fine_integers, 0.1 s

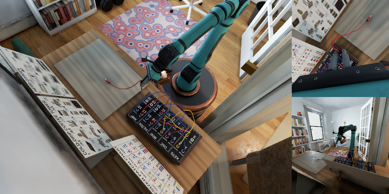R 575 -133 252, 53 -27 -81, -70 -67 -24, 12. Base. Camera 1005 149 1113, -39 -23 -89, -60 79 6
57546,-13305,25154,26867,-12676,9694,1234,0,0,0

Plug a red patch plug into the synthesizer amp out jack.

56736,-7925,23505,27756,-8499,10333,31,9,15,2
